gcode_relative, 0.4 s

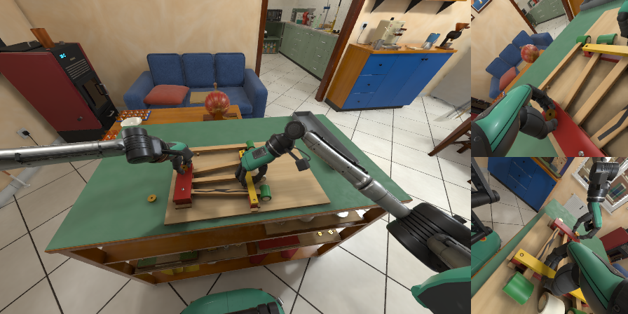R 454 -114 53, 0 5 -100, -1 100 5, 18, tips 15 31 124, 23 64 125, 6 64 126, -10 43 56, -22 42 51. L 530 107 66, 2 -2 -100, -95 31 -3, 18, tips 15 -31 124, 24 -63 125, 6 -65 125, -10 -41 57, -22 -41 52. Base. Head -8 37. Camera 146 -12 486, 70 -11 -71, -14 -99 2

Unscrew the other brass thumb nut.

T1 G91 G1 X0.0 Y0.0 Z0.0 A0.0 B0.0 C0.0 S3.0
T2 G91 G1 X2.2 Y0.0 Z0.0 A0.1 B-0.2 C45.2 S2.9
T2 M100 (ring) 0.4 -1.0 -0.8
